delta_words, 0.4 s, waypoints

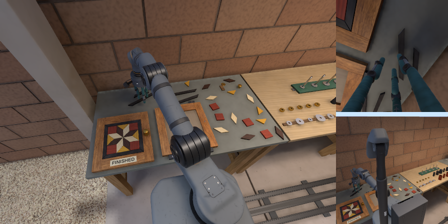R -159 714 674, -2 100 3, -98 -3 22, 45. Base. Head -10 52. Camera 768, 0 79 62, 100 0 0

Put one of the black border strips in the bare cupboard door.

R left 17 down 3 away 9 tipaway 2 cw 25 tipleft 3 B500500500 E499500
